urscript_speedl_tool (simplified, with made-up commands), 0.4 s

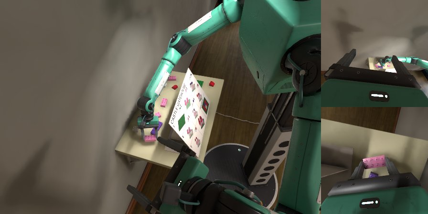R -144 1010 670, 1 94 -34, -100 0 -3, 63. L -62 430 212, -70 34 63, 55 -30 77, 110. Base. Camera 1065, -6 75 66, 100 8 0

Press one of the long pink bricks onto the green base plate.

right: speedl(in_tool([-0.172, -0.121, -0.107, -0.05, 0.01, 0.18]), a=5)
right: rq_move(137)
left: speedl(in_tool([0.000, 0.001, 0.001, 0.00, 0.00, 0.00]), a=5)
left: rq_move(0)
set_base([0.000, 0.000, 0.000])
